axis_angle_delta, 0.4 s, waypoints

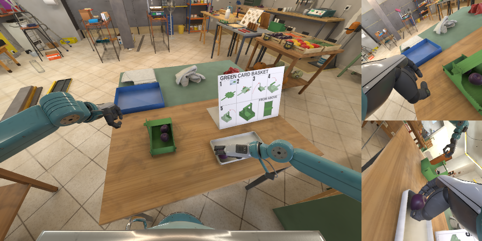R 403 -204 854, 34 14 -93, 16 97 21, 47, tips 15 15 125, 21 77 125, 4 77 126. L 483 259 994, 6 -27 -96, -98 -21 0, 7, tips 17 -31 107, 18 -63 108, 6 -44 75. Base. Head 0 48. Camera 137 0 1389, 67 0 -74, 0 -100 0

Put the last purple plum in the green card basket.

right position: 0.0 0.0 0.0; gripper: 2.8; thumb: 0.1 0.7 -0.1; index: -0.1 -0.6 -0.1; middle: 0.0 -0.4 0.0
left position: 0.0 0.0 0.0; gripper: 0.6; thumb: 0.0 0.0 0.0; index: 0.0 0.0 0.0; middle: -0.1 0.0 0.0
base: 0.0 0.0 0.0
head: 0.0 -0.1
